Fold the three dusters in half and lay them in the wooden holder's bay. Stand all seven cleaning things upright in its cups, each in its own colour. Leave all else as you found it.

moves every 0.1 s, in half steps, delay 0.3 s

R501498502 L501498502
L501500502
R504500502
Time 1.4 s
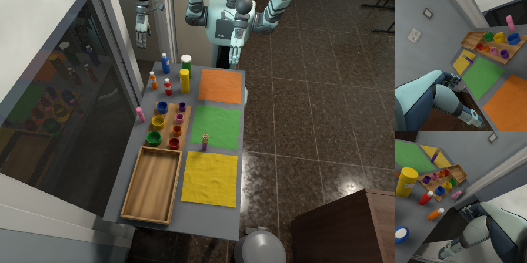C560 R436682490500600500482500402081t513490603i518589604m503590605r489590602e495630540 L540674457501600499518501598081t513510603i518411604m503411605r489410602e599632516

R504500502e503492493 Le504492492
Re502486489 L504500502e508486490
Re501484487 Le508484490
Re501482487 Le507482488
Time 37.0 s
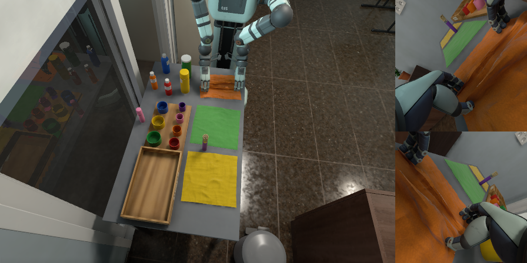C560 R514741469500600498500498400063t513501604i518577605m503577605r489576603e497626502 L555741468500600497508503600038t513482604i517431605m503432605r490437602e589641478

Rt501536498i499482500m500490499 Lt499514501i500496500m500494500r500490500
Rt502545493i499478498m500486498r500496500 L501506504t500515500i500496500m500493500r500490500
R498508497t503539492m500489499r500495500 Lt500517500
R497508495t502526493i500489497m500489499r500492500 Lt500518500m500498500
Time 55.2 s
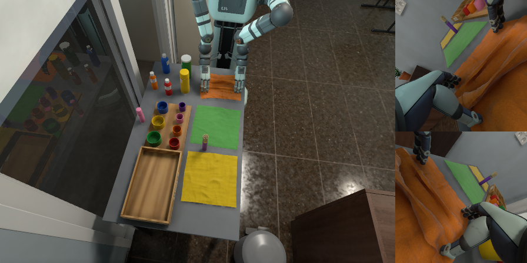C560 R513738470500600498500498400079t513494604i518587605m504586606r489589602e496622504 L555738468500600497508503600081t514505604i518412604m503411606r489410602e589637479

R502490532498504501500t500503500i500490500m500490500r500490500 L501488526500504500500t500498500i500505500m500511500r500510500
R503496539498504501500t500503500i500495500m500495500r500490500 L504494534t500498500i500504500m500511500r500510500
R502500542497506499500i500496500m500495500r500495500e509504496 L504498538498504501500i500503500m500505500r500505500
R501500545t500501500i500499500m500499500r500496500e500512493 L503500539497504499500i500501500m500501500r500504500e451492516
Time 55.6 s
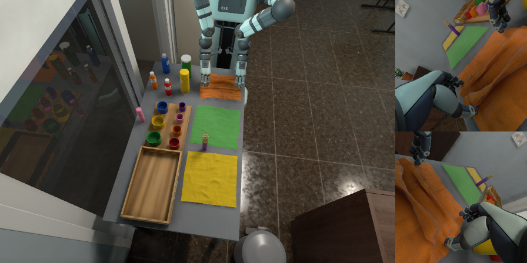C560 R514733474500600498499498400054t512509605i518574605m503577605r490577602e499618506 L556732471500600497509503600053t513491605i518428605m503422605r489423602e588633480

R501500545500504500500t501516498i500491499m500495500e499514491 L503500539499504498500t501484498i500509499m500503499e442490522
R500500543500506500500t500501500i500499500m500498500e505518489 L503500539500504500500t500499500i500501500m500502500e442490525
R503504539498506501500t500497500m500497500e508524487 L502504535498504501500e445498523
R505510535m500499500e512532485 L503510529e450508522
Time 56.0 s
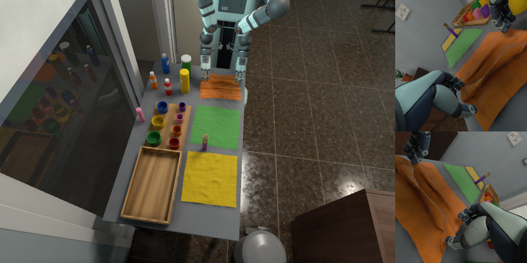C560 R514733483500600497496497400047t513511605i518569605m503571605r490569602e500619505 L556732479499600496512504599047t513490605i517431605m503429605r489430602e578631484

R504518524500502500500e502540482 L502518518e465518512
R502526513500502500500e487546477 L501526509
R499526506e486542483 L501526504
R499520503e493526490 L499516503
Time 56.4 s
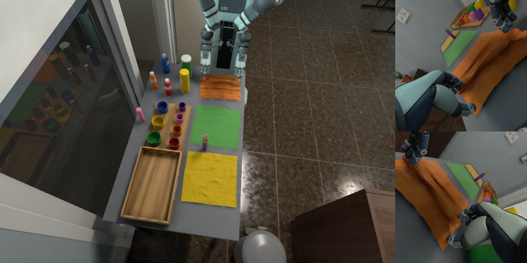C560 R514734490500600496492496400044t513511605i518568605m503568605r490568602e502625502 L556733485499600495515505599044t513488605i518432605m503431605r489431602e566632488

R501510502e497514495 L501508504
Re496506498
hold
L501500502
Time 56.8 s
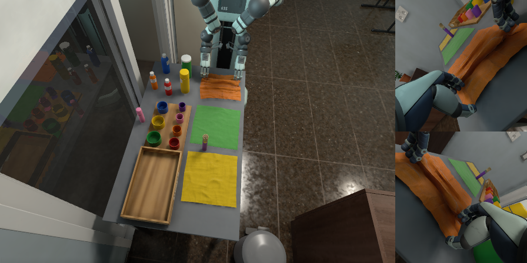C560 R514739491500600496492496400045t513511605i518568605m503568605r490568602e501632500 L556738485499600495515505599045t513489605i518432605m503431605r489431602e564637488

hold
R501506504 L501506502
R502512506 L499512503
R502514506 L499514503
